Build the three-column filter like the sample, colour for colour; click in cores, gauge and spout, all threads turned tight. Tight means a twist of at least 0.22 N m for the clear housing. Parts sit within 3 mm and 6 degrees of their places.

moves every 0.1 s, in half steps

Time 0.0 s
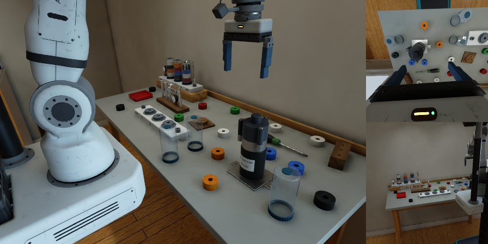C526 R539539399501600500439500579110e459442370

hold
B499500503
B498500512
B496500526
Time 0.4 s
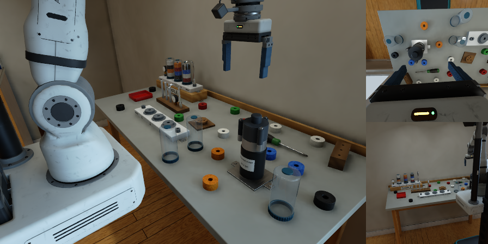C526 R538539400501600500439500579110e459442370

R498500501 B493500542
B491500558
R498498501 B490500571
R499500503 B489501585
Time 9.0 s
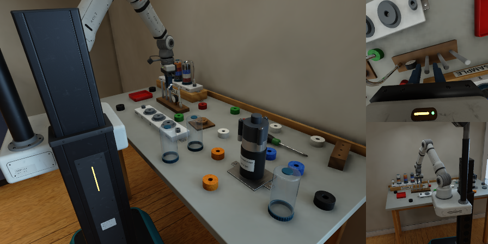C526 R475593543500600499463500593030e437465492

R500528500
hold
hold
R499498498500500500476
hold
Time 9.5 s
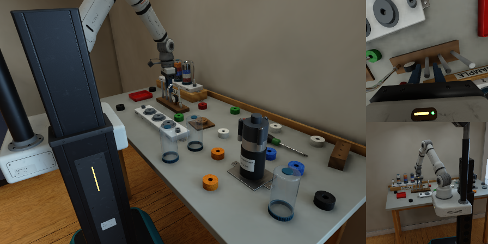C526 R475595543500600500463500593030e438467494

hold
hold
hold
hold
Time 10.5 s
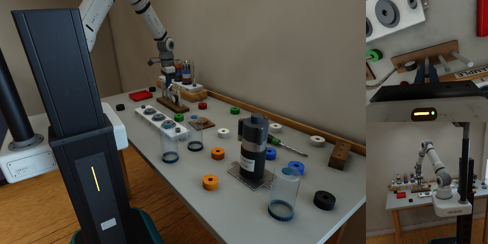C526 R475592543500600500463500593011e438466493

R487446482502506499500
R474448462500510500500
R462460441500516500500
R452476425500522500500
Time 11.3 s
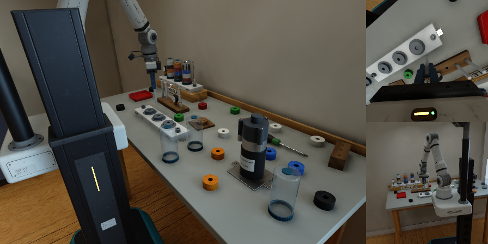C526 R457582516501600501489500599011e424449473

R458502438499518503500
R472504458498512501500
R485502476
R492502486500504500500
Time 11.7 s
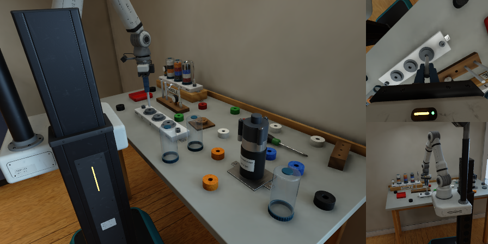C526 R452582507500600500496500600011e420446468

hold
hold
hold
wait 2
R500508500
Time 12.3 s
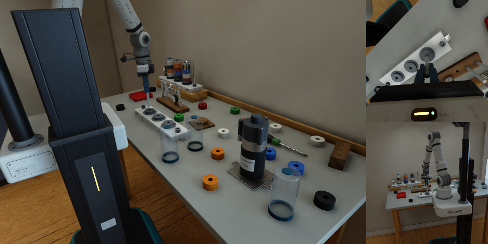C526 R452583507500600500497500600011e420446467

R498518501
R498524501
R500524500
R500524500
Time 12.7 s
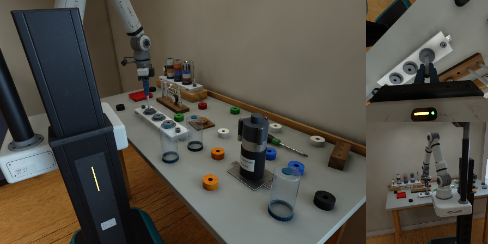C526 R452587507500600500497500600011e423448471

R500526500
R500530500
R500530500
R500528500
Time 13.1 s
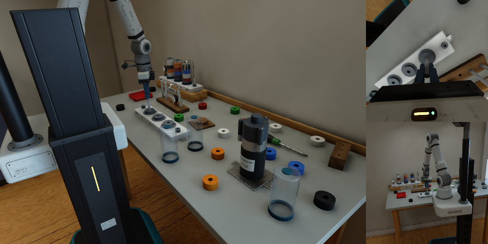C526 R452590507500600501497499600011e425450474

hold
hold
hold
R498512501
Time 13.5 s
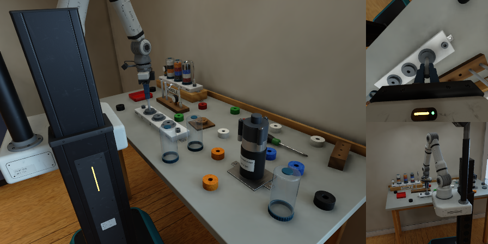C526 R452591507500600501497499600011e425450474

R498500501
R500496500
hold
hold
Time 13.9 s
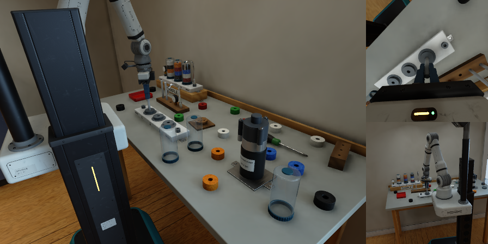C526 R452591507500600501497499600011e424450473

R498496501498500501511
hold
hold
hold
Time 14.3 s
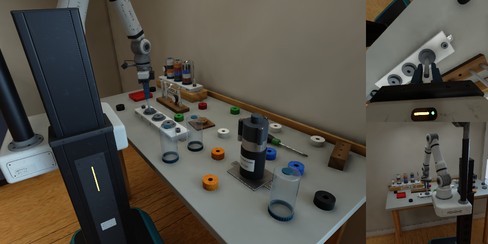C526 R451590507500600500497500600022e424449473

R500496500
R500468500
R500436500500500500508
R503414507
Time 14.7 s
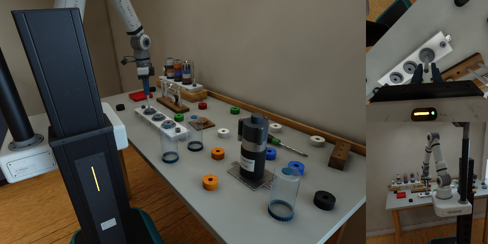C526 R452583507500600500497500600022e420446468

R509412520
R522440552
R532474580500498500500
R539500599
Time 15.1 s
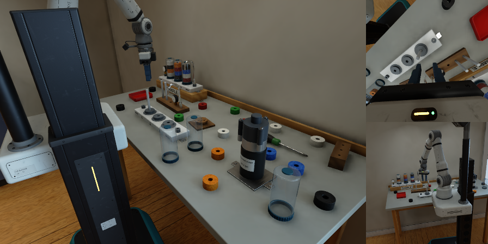C526 R456570517500600500497500600030e417445465

R540510601500498500500
R538514597
R540516596502498499500
R540520596502498499500
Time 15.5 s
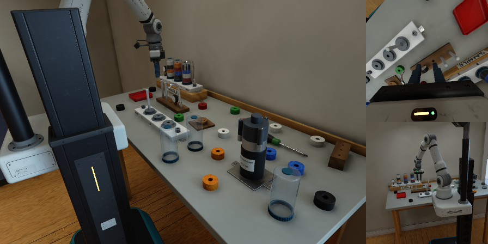C526 R464573538500600500496500600030e425453480

R535524590
R525532563500498500500
R513536534
R506526513
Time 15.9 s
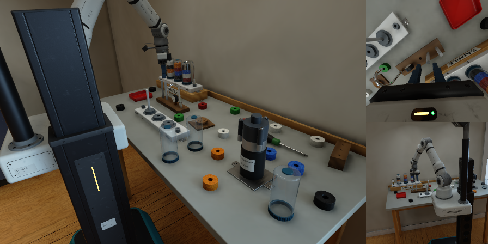C526 R470579552500600499494501600030e431461492

R503514505
hold
hold
hold
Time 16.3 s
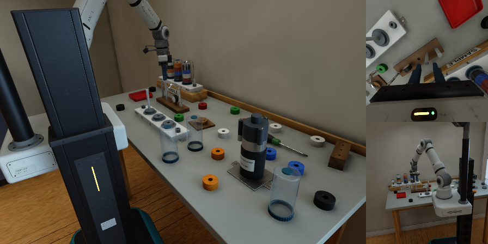C526 R470581553500600500494500600030e431463493

hold
hold
R499518498
R499536498
R499548498
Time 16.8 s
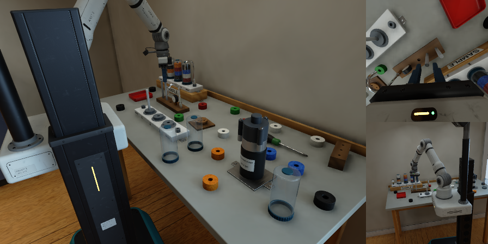C526 R470585552500600500494500600030e432464494

R499548498
R497544499
R497538499
R499522498
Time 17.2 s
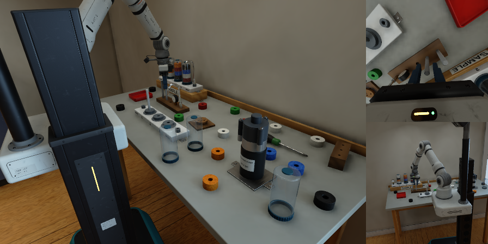C526 R469594552500600500494500600030e435468498

R500508500
hold
R500498500500500500477
hold
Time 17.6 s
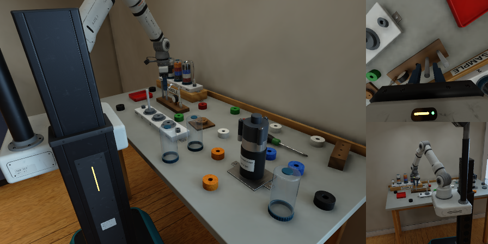C526 R469595552500600500494500600030e435469499

hold
R500500500
hold
hold
hold
R500500500500500500496
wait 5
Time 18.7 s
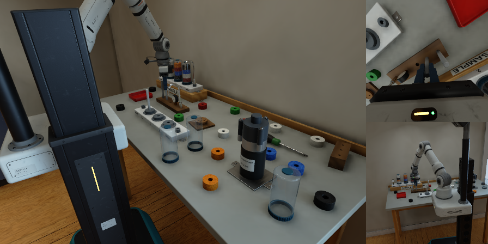C526 R469595552500600500494500600011e435469499

R499476498
R498454492
R497444464500498500500
R495450432
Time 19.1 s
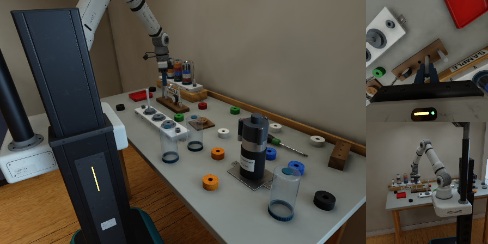C526 R469586547500600500493500600011e432461490

R494466406501496502500
R494482391501494502500
R494490386500494500500
R492492387
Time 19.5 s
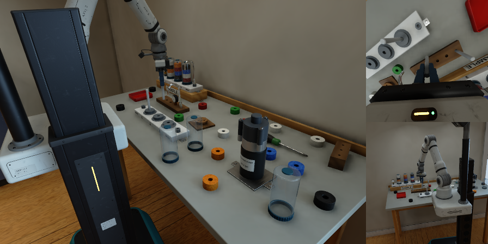C526 R468582527500600501490499600011e429454479

R491494385497496499500
R491496385498494501500
R494498386498494501500
R494500391500496500500
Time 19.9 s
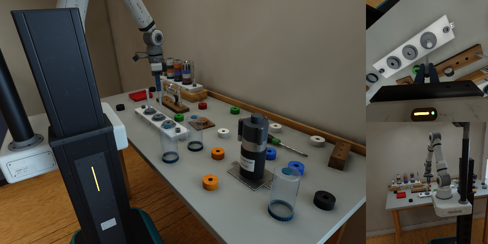C526 R466581503500600501487499599011e426447466

R493508413500496500500
R494512439
R498512468497498499500
R500506485
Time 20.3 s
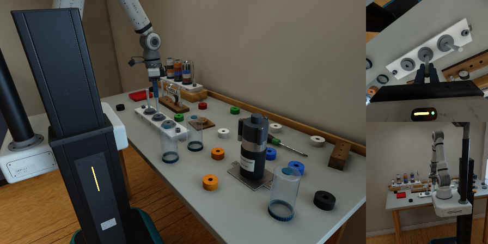C526 R465583489500600501484499599011e426446460

R499502494
hold
hold
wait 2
R500508500
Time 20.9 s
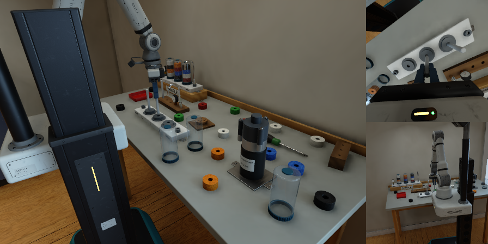C526 R465584488500600500484500599011e426446460

R497518499
R497522499
R500520500
R500522500
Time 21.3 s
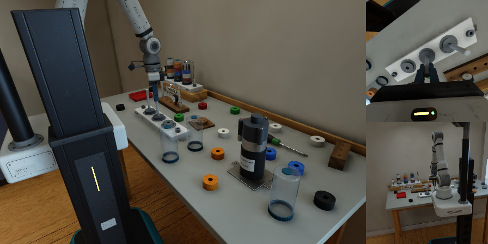C526 R465588488500600500484500599011e429447462

R500524500
R500526500
R500530500
R500532500
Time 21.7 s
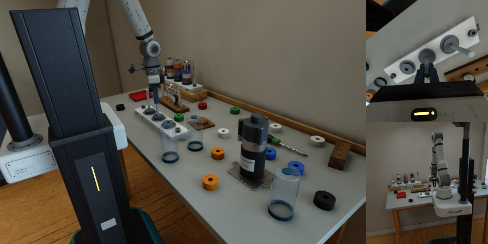C526 R465590488501600500484500599012e431449464

hold
hold
hold
R500510500
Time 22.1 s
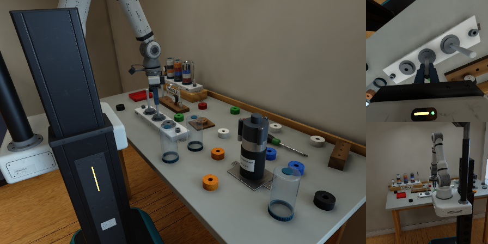C526 R465591488501600500484500599011e432449464

R500498500
R500496500
hold
hold
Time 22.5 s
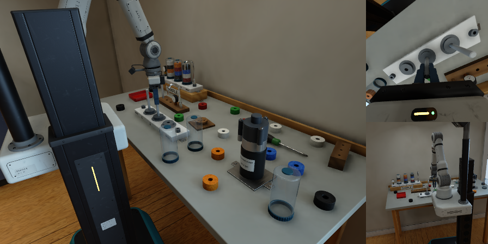C526 R465591488501600500484500599011e431449464

R500496500499500503511
hold
hold
R498496501500500500500
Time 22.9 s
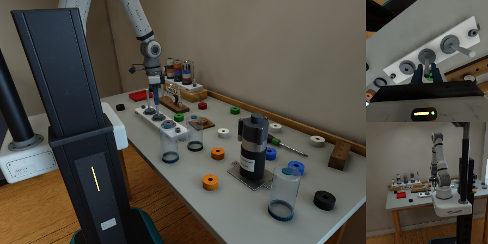C526 R465590488500600500484500599022e431449464

hold
hold
R500484500
R500452500
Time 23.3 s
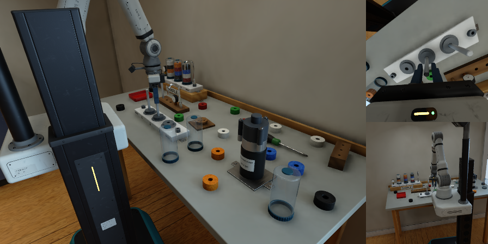C526 R465588488500600500484500599022e430448463

R499424503500500500508
R500408509
R501422535
R501456570
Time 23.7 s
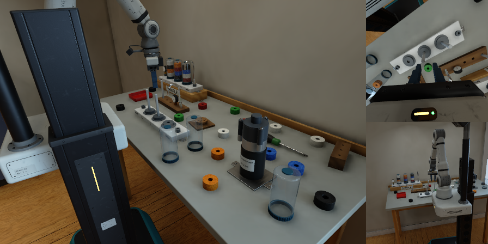C526 R465571493501600500484500599030e417442454

R500490597
R497508605
R497516605
R497518603
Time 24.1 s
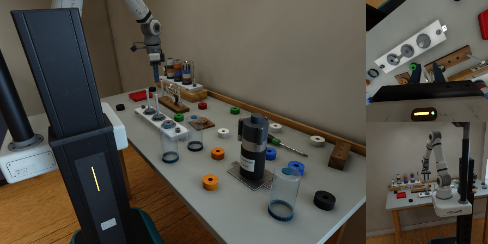C526 R464572515500600500484500599030e421446465

R499520604
R499520604
R497520605
R497518605
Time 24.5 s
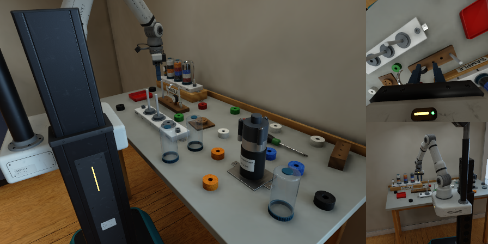C526 R464576537500600500484500599030e426453480

R499518604
R498518602
R500516590
R499512569
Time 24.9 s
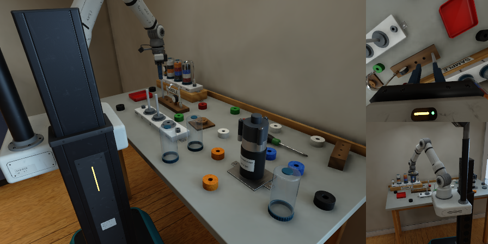C526 R464580557500600500484500599030e428462493

R499508542
R499504522
R500502509
hold
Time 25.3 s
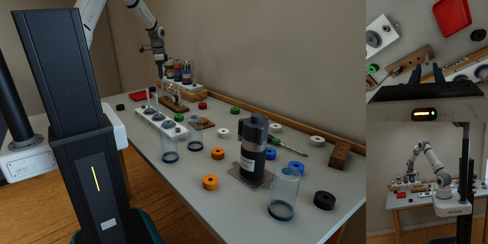C526 R463581562500600500484500599030e429465497

hold
hold
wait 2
R500516500
R500534500
